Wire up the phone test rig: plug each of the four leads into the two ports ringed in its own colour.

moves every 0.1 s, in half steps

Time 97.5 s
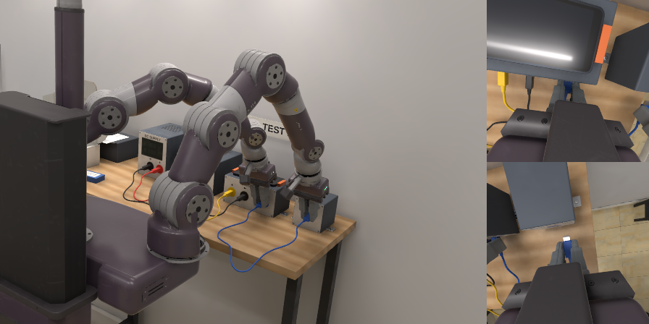C519 R559650596517593531585502448016e513549544 L526658623520595523584495446016e459568587

R532492479 L498498501
R517494489
hold
hold
L497498499
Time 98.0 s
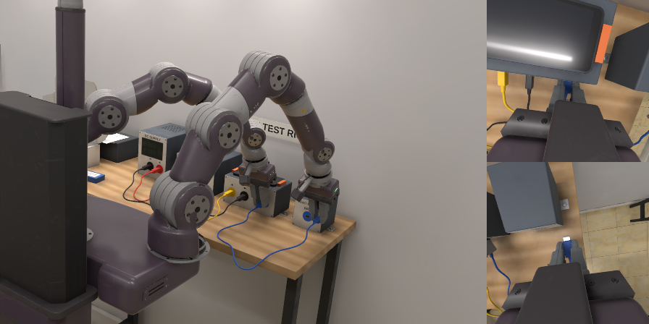C519 R563650593518593531585501448016e514549543 L526658623521595524584495446016e458567587

hold
L496498498
R496498498 L495498496498502501500
hold
hold
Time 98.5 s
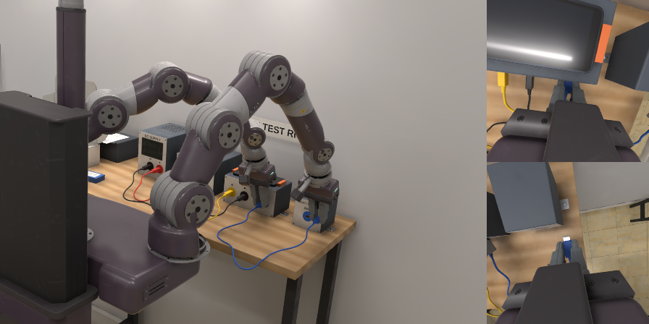C519 R563650593518594531585501448016e514549542 L526658623521595523584495446016e458567587

L497498495500500500512
hold
hold
hold
L494496499
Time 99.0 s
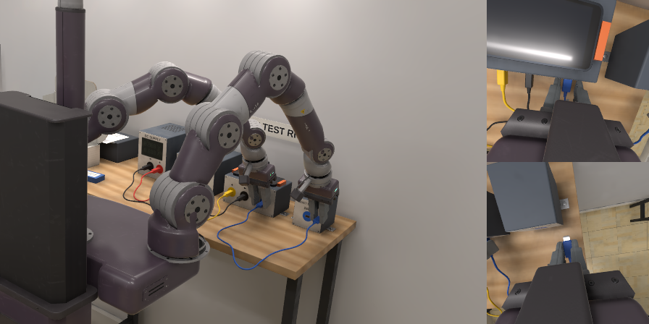C519 R563650592518594531585501448016e514549542 L526658623521595523584495445028e458567587

L486480493
L474460486
L453446483500498500500
L431444483501498502500
L411454492
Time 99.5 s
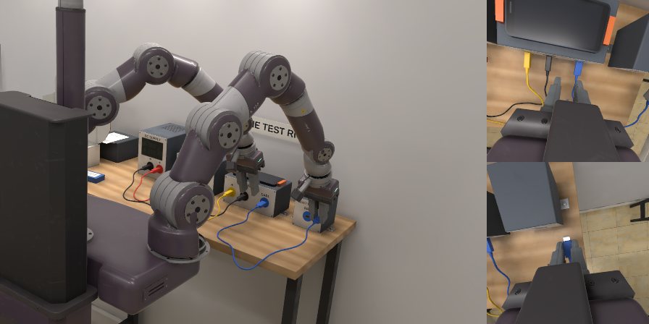C519 R563650592518594531585501448016e514549542 L514646619521595524584495446028e449556583

L399466500501498502500
L394474503504498502500
L391476503
L391476503502498503500
R497498499502500499500 L394476503502496503500
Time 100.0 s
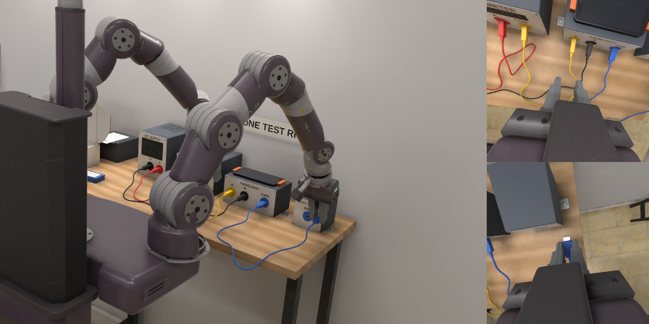C519 R563650593518593531585501448016e514549542 L486639621520594527585497447028e429542579

L394476503502498503500
L394476503502498503500
L404480504502498503500
L420484503502498503500
L442488503502498503500
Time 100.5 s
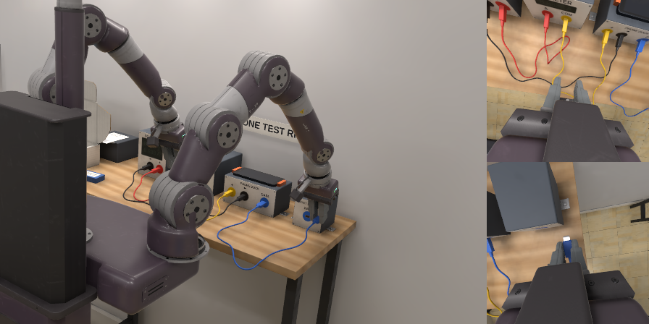C519 R563650593518593531585501448016e514549542 L463634622519594529586499448028e411535572

L460490501
L478494500
hold
hold
hold
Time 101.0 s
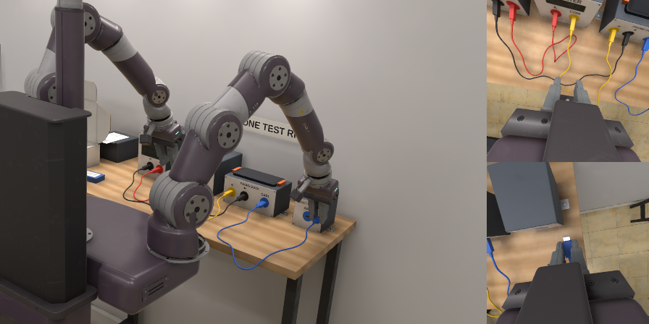C519 R563650593518593531585501448016e514549542 L459633622518594529586500449028e408534570

R482500509
R464504522498502501500
R452510532
R450514536498500501500
R469520533
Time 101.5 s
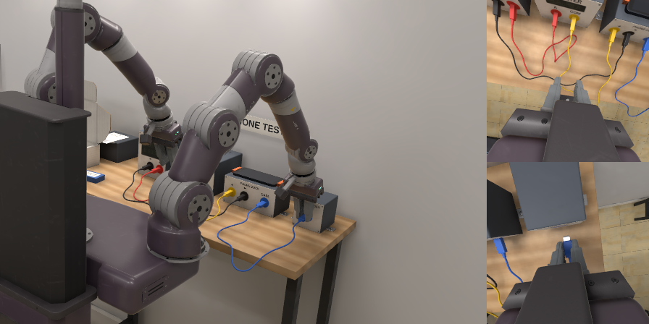C519 R554653600518594530585500447016e511549547 L459633622518594529586500449028e408534570

R494524528
R508516523500500500500
R511504519
R511496517
R511496517
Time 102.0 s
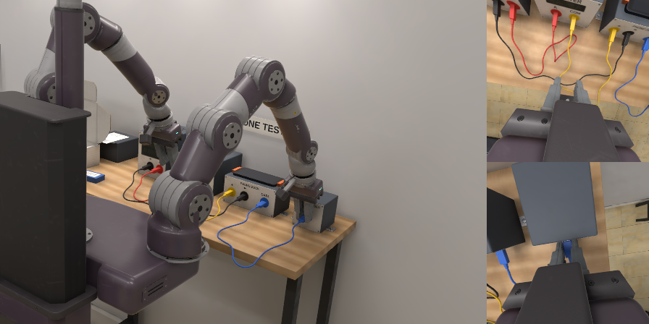C519 R556656605517594529585500447016e513553552 L459633622518594530586500449028e408534570

R508500516
hold
hold
hold
hold
R501500502
